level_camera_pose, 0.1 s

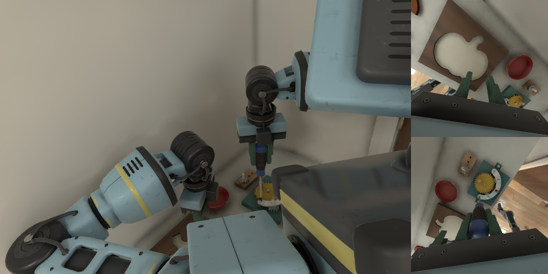R 96 502 624, 0 100 1, 100 0 4, 29. L -63 578 517, 0 100 9, 29 -9 95, 33. Base. Camera 695, -5 56 83, 100 9 0
R524626406500600501600500504029 L484644379500600509529491595033 B500500500

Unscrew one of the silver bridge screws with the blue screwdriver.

R524626406500600501585500552000
